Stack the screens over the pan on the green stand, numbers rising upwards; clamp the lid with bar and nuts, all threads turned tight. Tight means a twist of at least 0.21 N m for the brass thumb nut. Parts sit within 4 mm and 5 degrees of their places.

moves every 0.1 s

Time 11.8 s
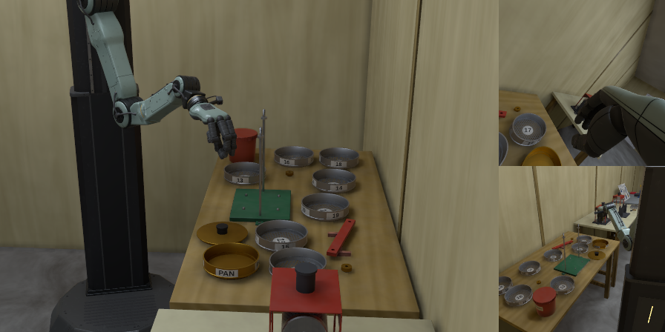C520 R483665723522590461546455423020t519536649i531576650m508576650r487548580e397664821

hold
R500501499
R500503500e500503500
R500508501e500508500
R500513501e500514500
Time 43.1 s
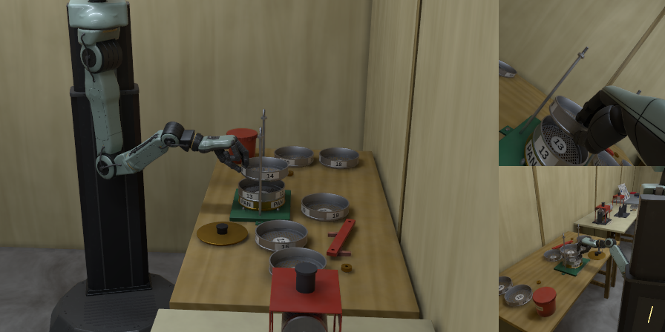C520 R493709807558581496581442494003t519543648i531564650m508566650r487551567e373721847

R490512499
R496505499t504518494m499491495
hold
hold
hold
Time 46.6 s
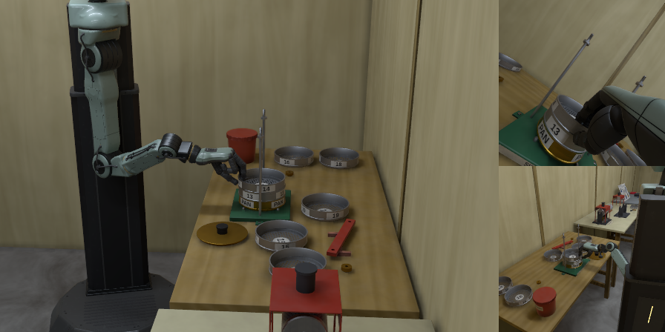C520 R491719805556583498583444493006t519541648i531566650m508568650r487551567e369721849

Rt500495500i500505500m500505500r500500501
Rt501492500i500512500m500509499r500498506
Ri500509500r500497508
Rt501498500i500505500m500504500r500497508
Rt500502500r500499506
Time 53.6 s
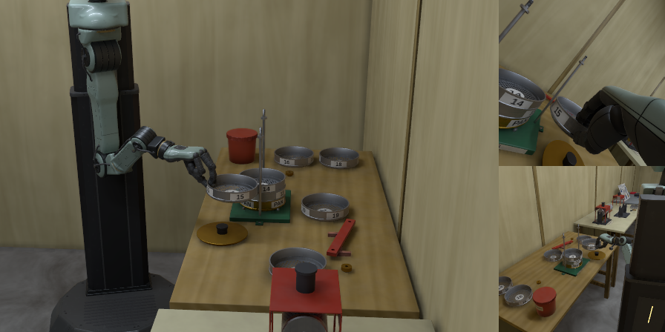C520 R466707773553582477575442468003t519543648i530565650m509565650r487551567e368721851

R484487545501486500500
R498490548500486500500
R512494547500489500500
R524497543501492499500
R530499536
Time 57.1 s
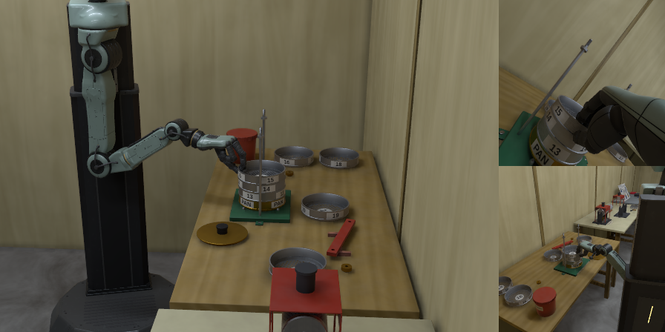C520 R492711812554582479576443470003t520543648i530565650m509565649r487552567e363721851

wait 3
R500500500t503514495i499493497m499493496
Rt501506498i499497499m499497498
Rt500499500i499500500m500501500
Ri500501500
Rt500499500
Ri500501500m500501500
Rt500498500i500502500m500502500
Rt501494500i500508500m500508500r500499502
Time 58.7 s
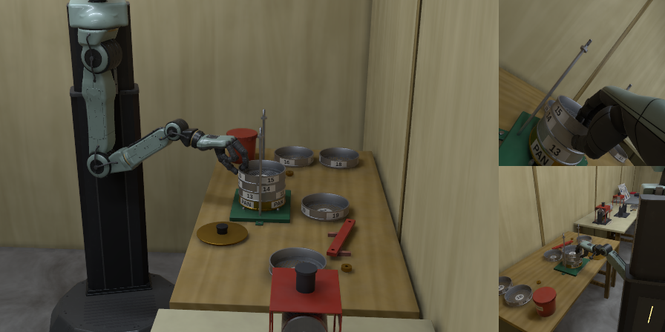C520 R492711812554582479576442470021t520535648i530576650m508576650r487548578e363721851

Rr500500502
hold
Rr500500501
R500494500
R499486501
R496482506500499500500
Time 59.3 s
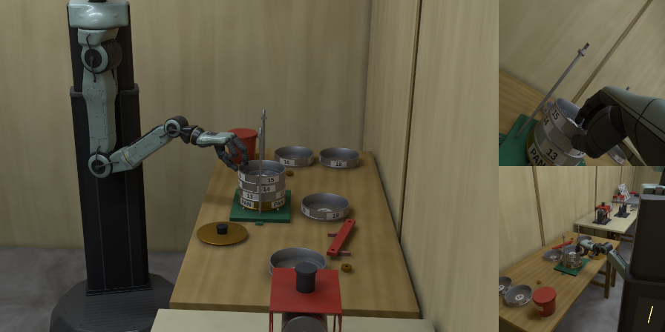C520 R492707813554582479576442470021t520536648i530576650m508576650r487548580e365721850

R492483514500497500500
R498489527500492500500
R509498539500488500500
R517505544500486501500
R520508546501485501500
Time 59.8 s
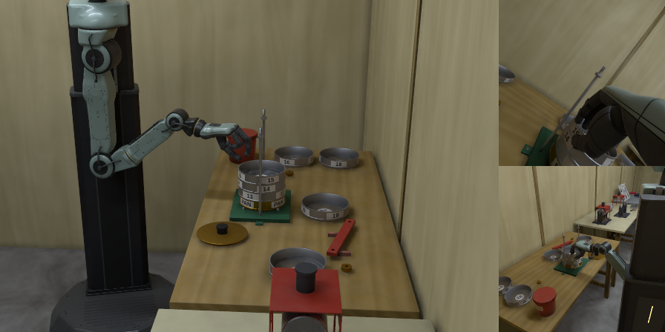C520 R495705832556582489581443485021t520536648i530576650m508576650r487548580e366721850

R521508547501485500500
R520509548500484500500
R521508548500484500500
R522509548501484499500
R523509548501485499500
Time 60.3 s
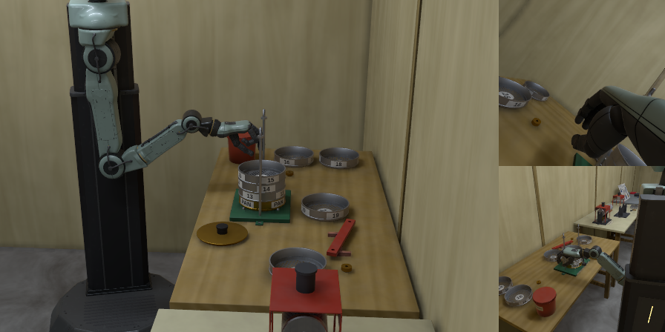C520 R507710859557582506582443509021t520536648i530576650m508576650r487548580e373721849

R523509549501485500500
R523510549501485500500
R523511547501485500500
R523511548501485500500
R522511548500485499500
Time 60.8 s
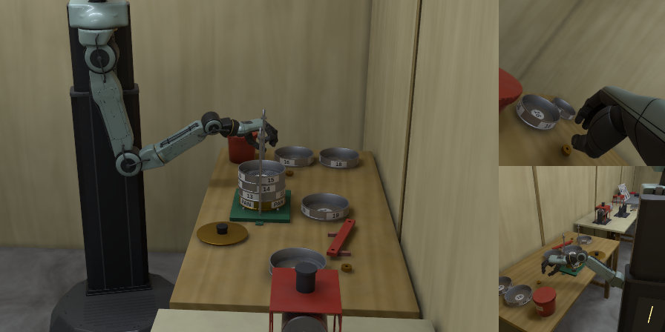C520 R519715887553582521576443531021t520536648i530576650m508576650r487548580e388720851

R522510548500485499500
R522510548501486500500
R521514544501487500500
R518519537501489499500
R511521524501493499500
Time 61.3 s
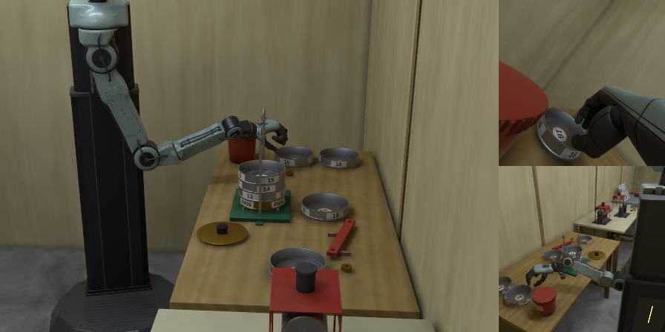C520 R529724911547582533567443548021t520536648i531576650m508576650r487548580e403716856

R505519510501497500500
R502513502
R501505500
hold
hold
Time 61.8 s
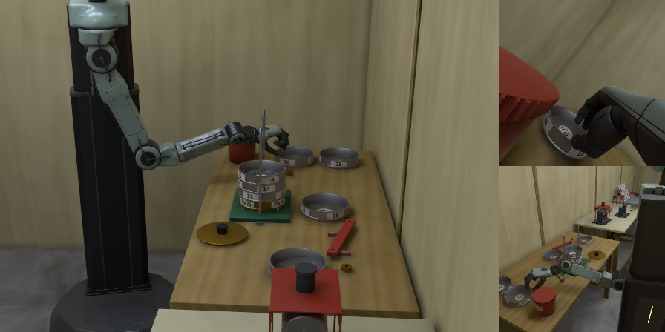C520 R530728912546582535566442548021t520536648i530576650m508576650r487548580e404715856

R499509500
R499517500
R499519500499499500500
R499518500
R499514500
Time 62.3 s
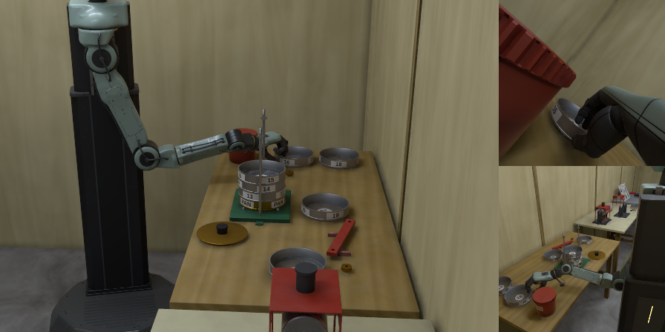C520 R530737912546582534566443549021t520536648i530576650m508576650r487548580e403715856

R500509500
R500504500
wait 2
Rt500502500i500497500m500497500
Rt500504500i500496500m500496500
Ri500496500m500496500
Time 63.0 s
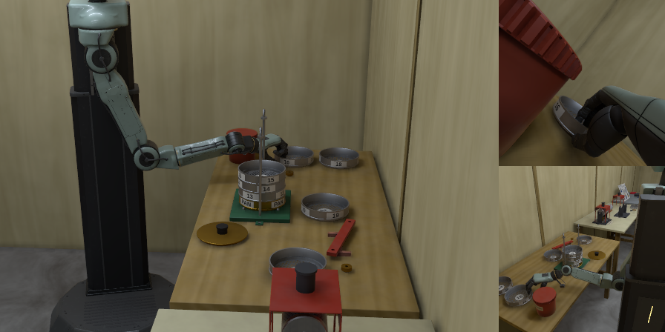C520 R530738912546582534566443549015t520539648i531573650m508573650r487548580e403716856

Rt500503500i500496500m500495500
Rt500503500i500496500m500496500
Rt499503500i500496500m500495500
Rt499503500i500495500m500495500
Rt500499500i500495500m500495500
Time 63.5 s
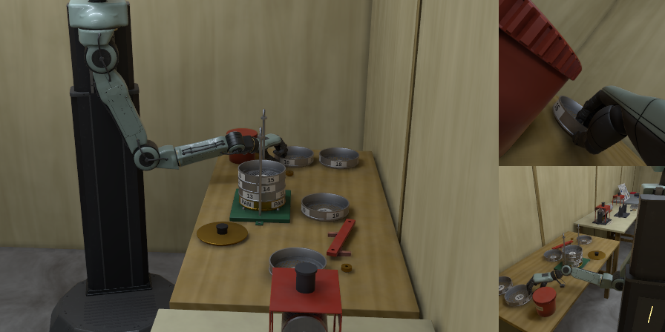C520 R530738912546582534566443549007t519541649i531568650m508567650r487548580e403716856

Rt500503499i500499499m500499499
Rt501511497i499497498m500497498r500501497
Rt502518494i498495497m500495496r500500496
Rt502517494i498493497m499493496
R499495499t502516494i499492497m499492496r500500497
R499485498t502515495r500500497
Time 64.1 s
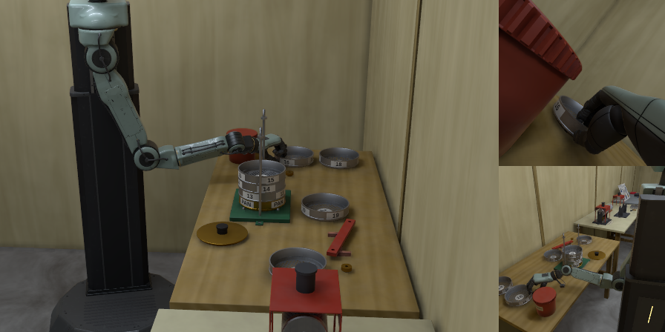C520 R530738912545582534566443549003t520544648i530567649m508567649r487548576e403716856

R495475494r500500497
R488466486501501499500r500501497
R480466476r500501497
R474471467500501499500
R470478463500501499500r500501497
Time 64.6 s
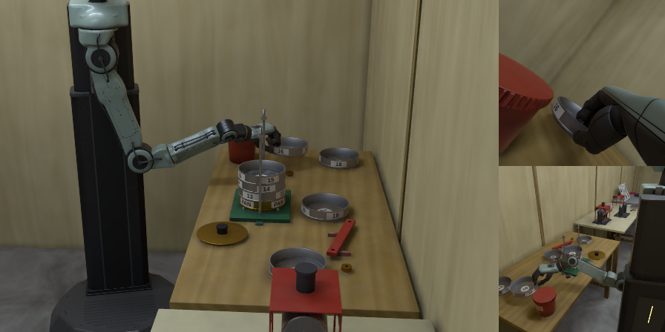C520 R521722902546582533566443548004t520544648i531567649m508567650r487550571e396718853

R468482461501502500500
R468484460501502500500
R468484460500502499500m499491496r500501498
R468483460500502500500
R468483460500503500500
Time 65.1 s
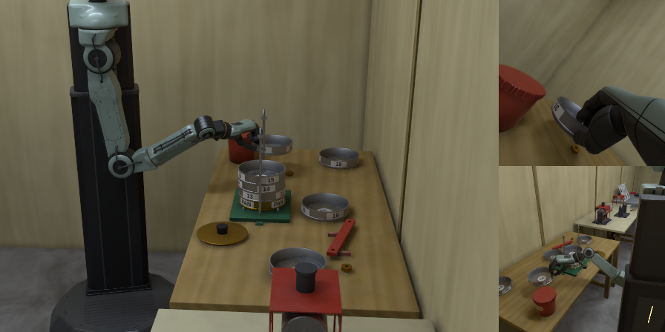C520 R504713880548582532568443545004t520544648i531567649m508567650r487551567e381721848

R468483460500503500500
R467482460500503500500
R467482461
R466483462501502500500
R466483462501503500500
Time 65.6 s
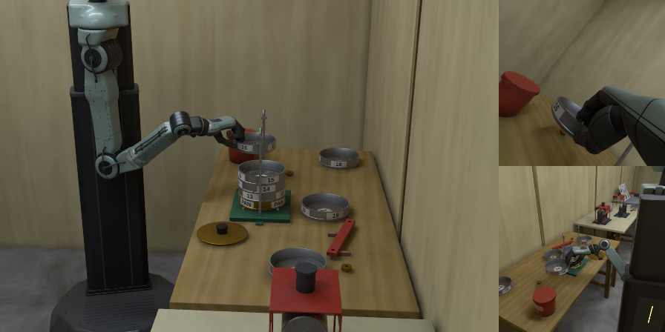C520 R486704858550582529570442542004t520544648i531567649m508567650r487551567e371721848

R467483461500503500500
R468484460500504500500
R470486458500505500500
R475487455500506500500
R482488452500508500500
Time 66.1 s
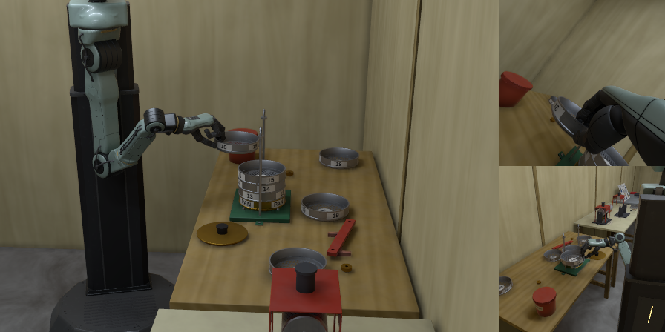C520 R469695835552581525574442535004t520544648i531567649m508567650r487551567e370721849

R492491450500510500500
R504494449500513500500
R518497454500514500500
R531499462499513500500
R539501472499511499500
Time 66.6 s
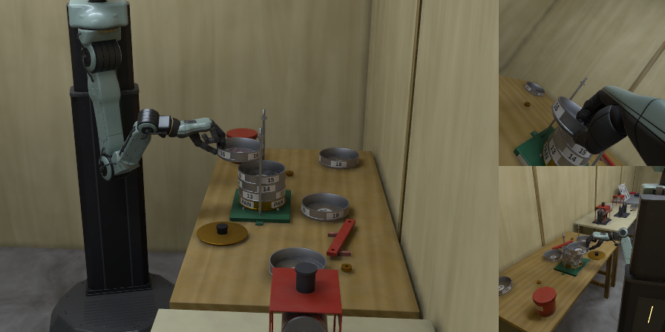C520 R474693809556582513580443518004t520544648i531567649m508567650r487551567e377721840

R541503481500509499500
R535504489500507499500
R525504495499504498500
R515503498499502498500
R506502499
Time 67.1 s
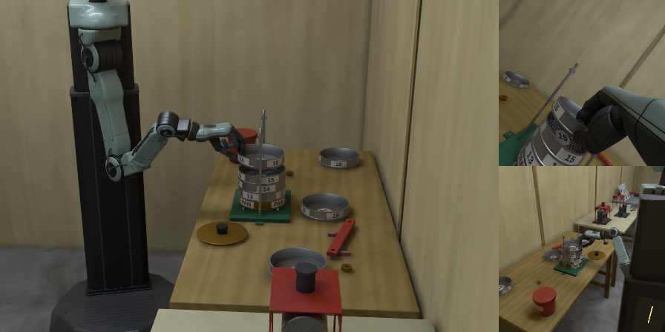C520 R491695803557582507582443510004t520544648i531567649m508566650r487551567e384720836

R502500499
hold
Rm500491495
hold
hold
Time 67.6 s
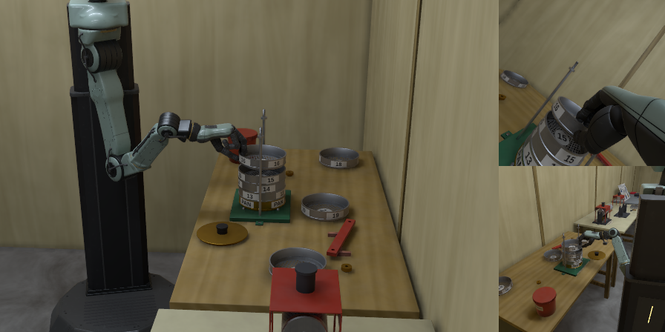C520 R491696803557582506581443510004t520544648i531567649m508566650r487551567e384720836

R498501500499500500500
R498503499499500502500
R500503499499500504500
R502503500499501504500
R504502500500500503500
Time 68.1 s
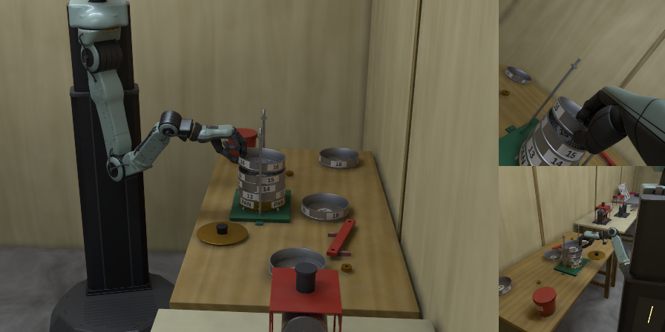C520 R491698803552585505584447510003t520544648i531567649m508566650r487551567e385719835

R504501501500500501500
R502504501500500498500
R498508500500500495500
R497508499501500494500
R497507499501500495500
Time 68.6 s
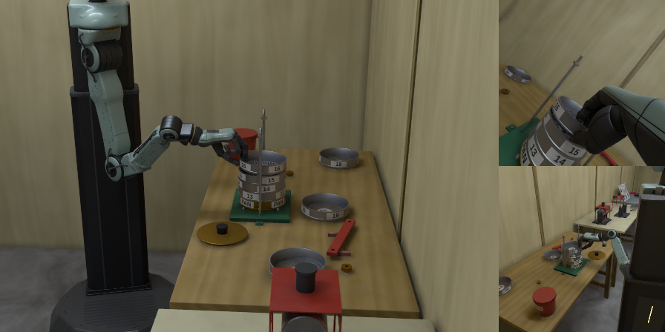C520 R492701803555583505583444510003t520544648i531567649m508566649r487551567e383720837

R497507500500500496500
R497506501500500496500
hold
R499501500
R499500500
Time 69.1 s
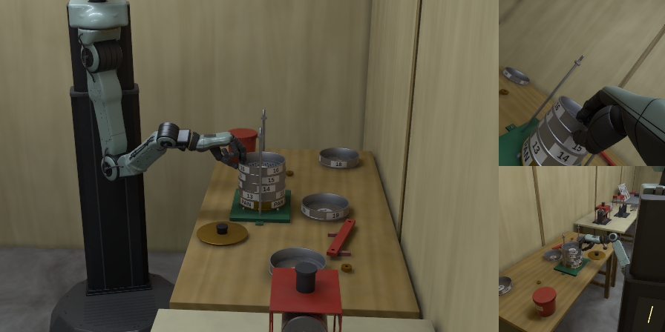C520 R491703803559580505580441510003t520544648i531567649m508566649r487551567e379721840

hold
hold
R500501500t502512497i499495499m499493497
Rt501504499i500498500m500498499
Rt500499500i500500499m500500499
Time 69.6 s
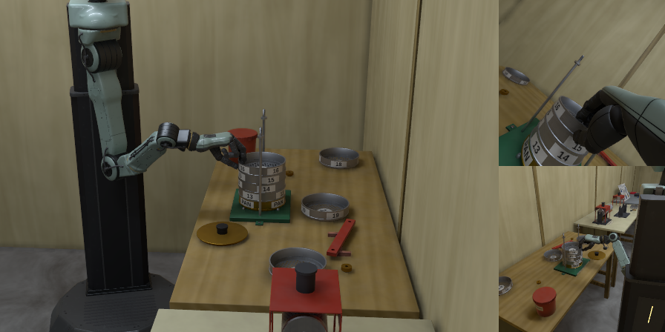C520 R491703803559581505580441510004t520544648i531568650m508567650r487551567e379721840

Ri500500499m500500499
Rt500499500m500500499
R500500501500500500500t500498500i500501500m500501500
Rt500496500i500502500m500503500
R500500500t500493500i499506500m500507500r500499504
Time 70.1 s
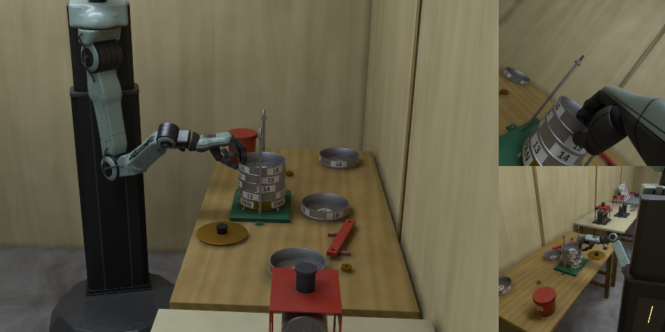C520 R491703803559581505580441510009t520541648i531570649m509569650r487551567e379721840

Rt499493501i499506500m500507500r500497507
Rt499497500r500498509
Rt500500501r500499507
Rr500500505
Rr500500503
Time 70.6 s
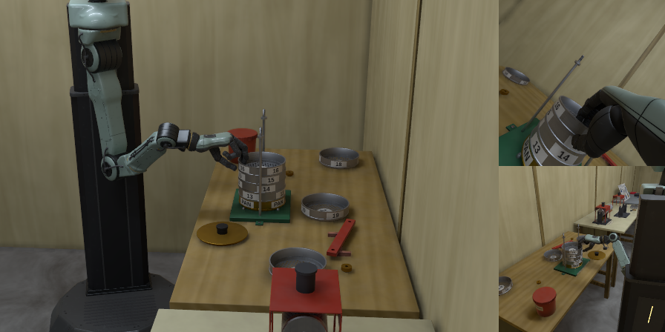C520 R491703803559580505580441510020t519536649i530576649m509576650r487549578e379721840

hold
Rr500500501
R500498500
R500491500
R499484499
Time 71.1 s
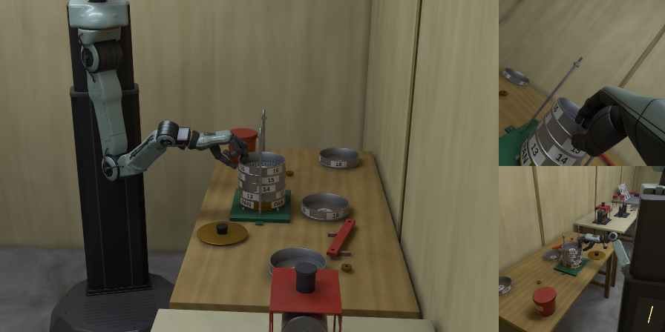C520 R491701803559580505580441510020t520537649i530576649m509576650r487549579e380721840

R494482495500502500500
R490484488500504500500
R495493475500508501500
R502501464500511501500
R508506463500512501500
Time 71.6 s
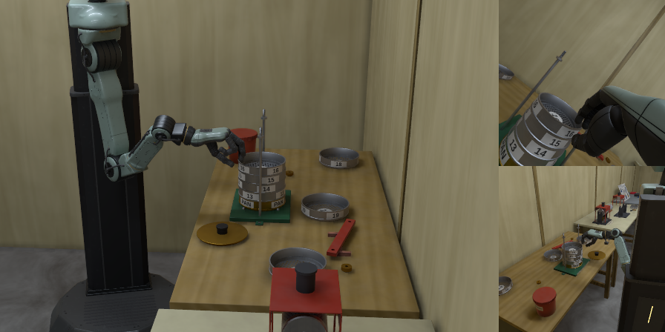C520 R489696790559581498581441499020t520537649i530576649m509576650r487549580e382720836

R511509464500512500500
R512510462500513500500
R514510458500515500500
R516511455500515500500
R518512454499515501500
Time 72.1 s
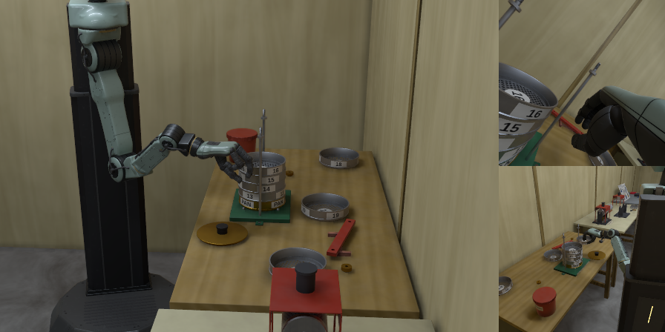C520 R497702766555582484578442477020t520537649i530576649m509576650r487549580e387718831

R520512455499516501500
R521512456499516500500
R521512457499515499500
R522513457499515499500
R523514457499515500500
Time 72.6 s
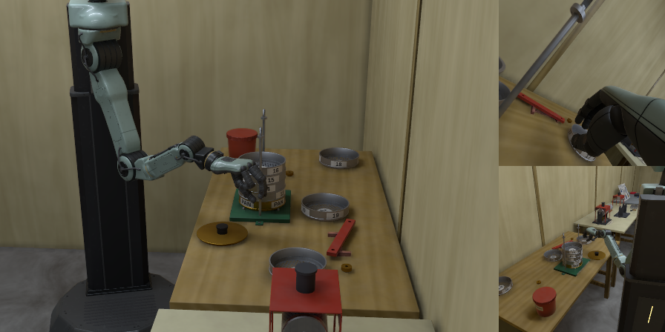C520 R508709741548582469569443456020t520537649i530576649m509576650r487549580e398714823

R522514456499515500500
R521514456499514500500
R521514457499514499500
R521513458499513499500
R521513459499512500500
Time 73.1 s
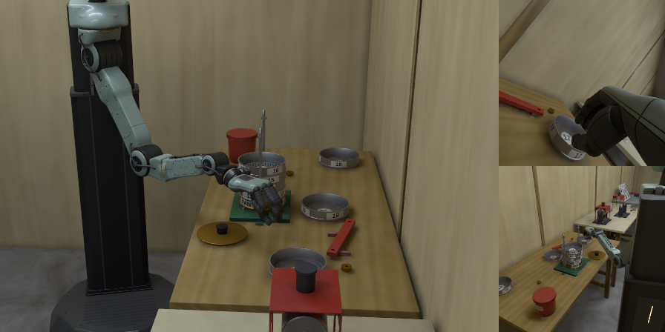C520 R520717716539582458556442440020t520537649i530576649m509576650r487549580e411705812

R518518463499511500500
R514522471499509499500
R508522484499506499500
R504517494
R501511499
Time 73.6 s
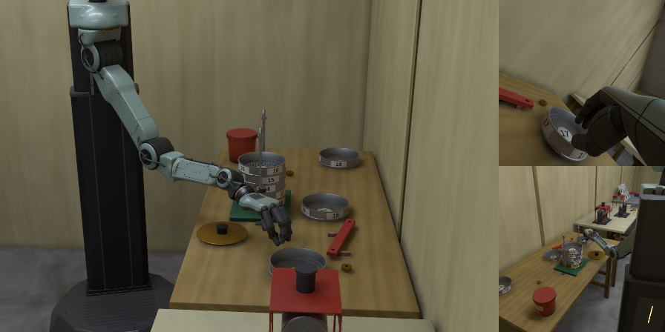C520 R525727705535581453548442435020t520537649i530576649m509576650r487549580e421696805

hold
R500501500
hold
hold
R500509501
R500517501500500501500
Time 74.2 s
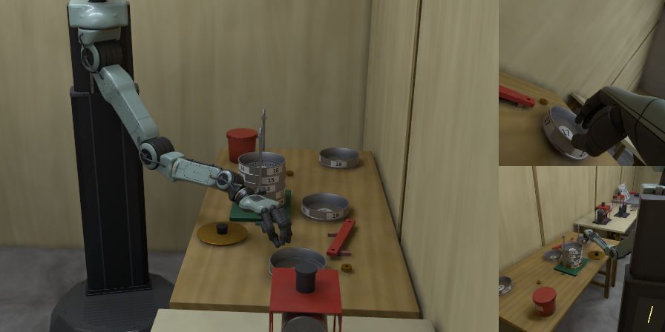C520 R525729705535581453548441435020t520537649i530576649m509576650r487549580e421695805

R501520501
R501517500
R500513500
R500509500
hold
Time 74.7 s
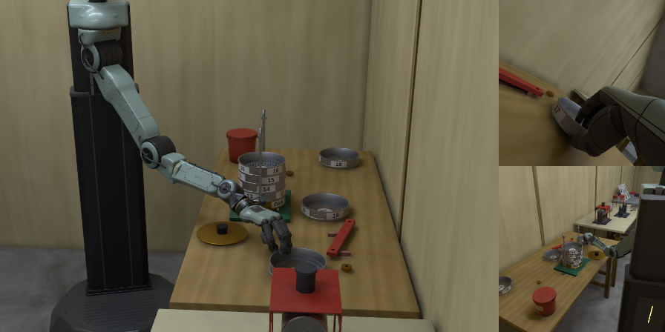C520 R525738705534581453548442435020t520537649i530576649m509576650r487549580e422694804

hold
R500500500
hold
Rt500503499m500498500
Rt500506499i500497500m500495500
Rt500505500
Ri500497500m500495500
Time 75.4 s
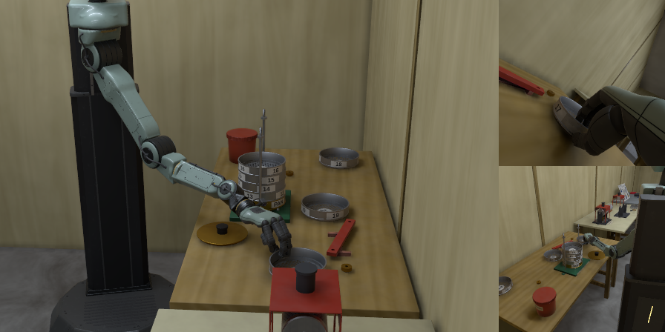C520 R525738705534581453549442435013t520541648i530574649m509572650r487549580e422694804

Rt500498500i500497500m500495500
Rt500497500i500497500m500495500
Ri500496500m499495500
Ri500496500m499495500
Ri500496501m499500500
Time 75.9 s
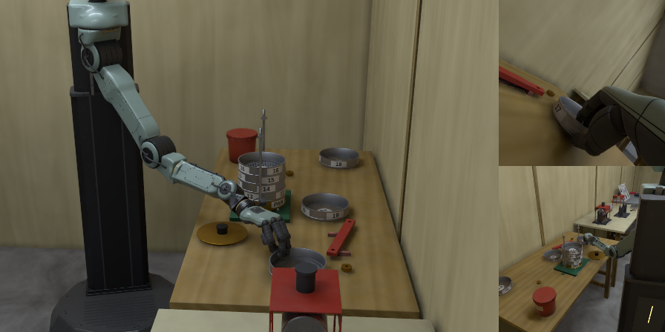C520 R525738705534581453549442435009t520539649i530569650m508565650r487549580e422694804

Ri500496501m500502500
Ri500495500
Rt500505499i500498499m500497499
Rt501511497i499495497m500493497r500500498
Rt501517495i498494497m500491496r500500496
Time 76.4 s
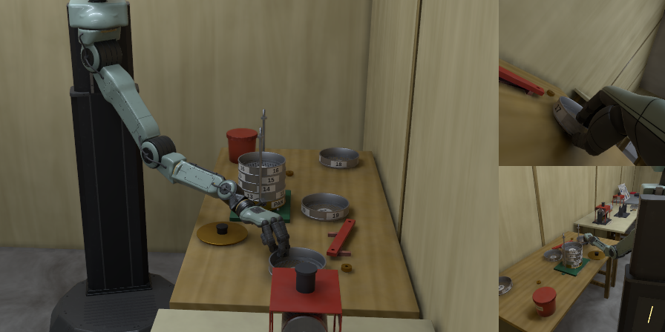C520 R525738705534581453549442435005t520540648i531565650m508564649r487549579e422694804

R499498500
R499490501t501511497i499495498m499495498r500500496
R497480502r500500497
R493472507500498500500t501512496r500500497
R488468512500497500500m500493496r500501497
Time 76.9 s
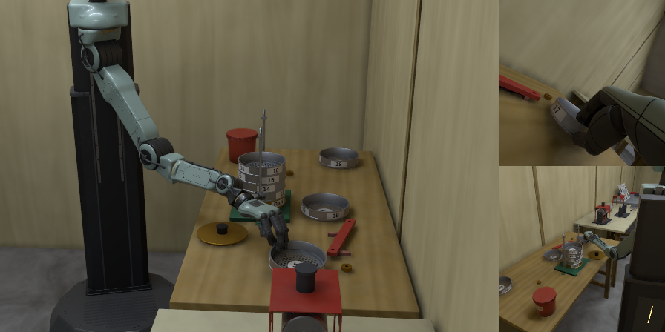C520 R524731707534582454550443435004t519541648i530565649m508565650r487549573e420697806

R484470517500496499500t502514496i499494498m500492496r500501497
R479474521500494499500t502515495i499493497m499491495r500501497
R475478525499493500500t502516495r500501497
R471479529499493500500m499491495
R468479532500491499500i499494498r500501498
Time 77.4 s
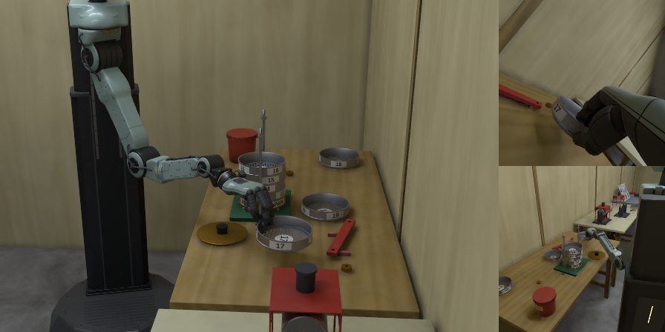C520 R512718720539582458557443441003t520542648i531564649m508564649r487550569e407708815

R467479534500490499500
R466479534500490500500
R466479535500489500500
R466478535500489499500
R465478534500489499500
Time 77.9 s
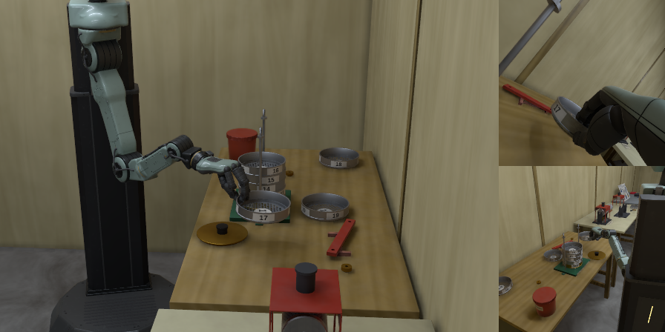C520 R493706739547582466567442453003t520542648i531564649m508564649r487551567e391716825

R464478533500489500500
R464478532501489500500
R464479532501489500500
R465480533501488500500
R466479534501488500500
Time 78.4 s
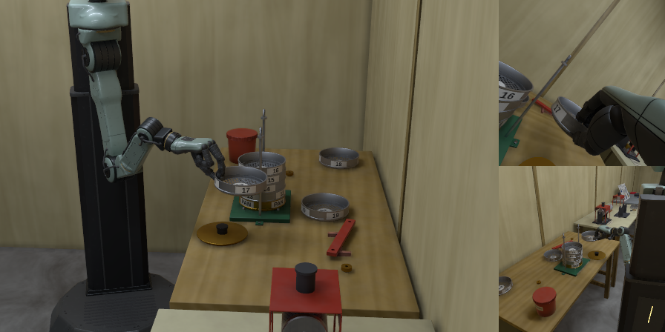C520 R474694759553582477576442469003t520542648i531564649m508564649r487551567e381719832

R468480537501487500500
R472483540501486500500
R482486544501485500500
R493489547501483500500
R507494547501483500500
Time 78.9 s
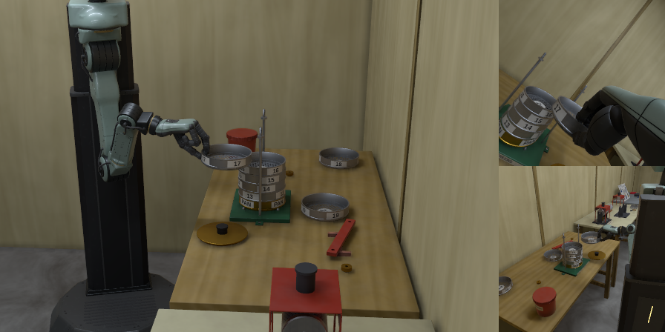C520 R462685783557582492581442491003t520542648i531564649m508564649r487551567e377720835

R521497544502484500500
R533499536502487500500
R541502526501491500500
R544503517501494499500t503516495i498495498m499490495r500501500
R543503510501497499500
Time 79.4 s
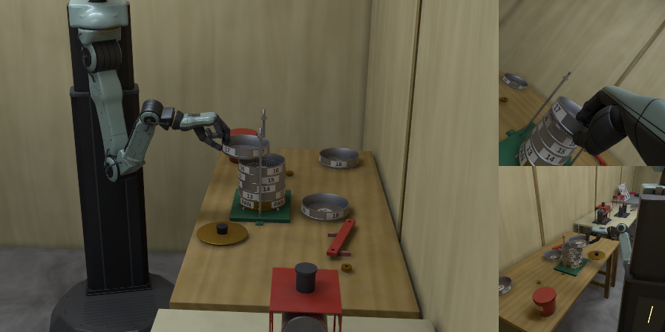C520 R480686802557582505582443509003t520542648i531564649m509564649r487551567e384719833

R534504504501499499500
R523505501
R512504500
hold
R501500499
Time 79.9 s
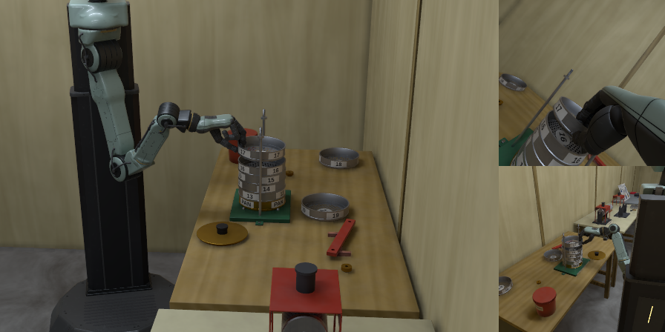C520 R491688803556582506582443509003t520542648i530565649m509563649r487552567e388718832

hold
hold
hold
R499501501498500500500
R499503501497500501500
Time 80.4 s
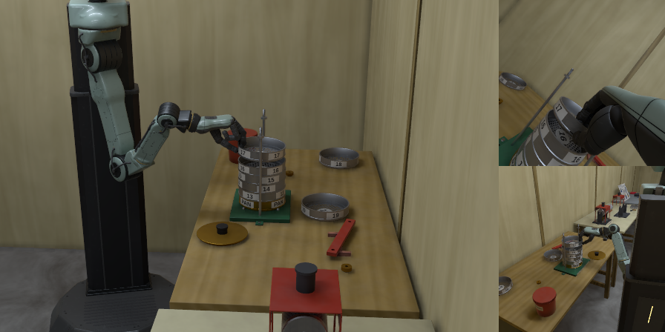C520 R491688803556583505582444510003t520542648i530565649m509563649r487552567e388718832

R500504501497500503500
R502504501499500504500
R504502501500500503500
R505501500
R502504500500500498500
